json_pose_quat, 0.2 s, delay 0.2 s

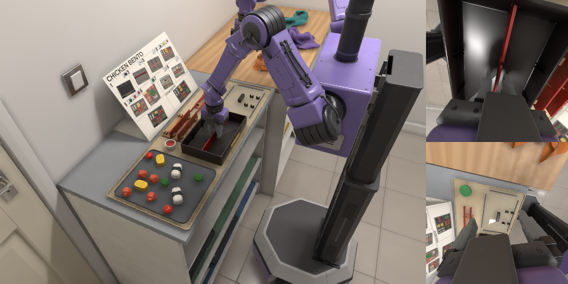R 464 -260 217, 0 0 -100, -93 -37 0, 94. L 442 111 37, 1 0 -100, 100 -1 1, 24. Base. Camera 34 916 850, 34 -64 -69, -90 -43 -4
{"right": {"position": [0.464, -0.260, 0.217], "rotation": [0.003, -0.827, 0.562, 0.000], "gripper": 0.094}, "left": {"position": [0.442, 0.111, 0.037], "rotation": [0.003, 0.712, 0.702, 0.002], "gripper": 0.024}, "base": [0.000, 0.000, 0.000]}

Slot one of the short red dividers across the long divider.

{"left": {"position": [0.441, 0.111, 0.057]}}
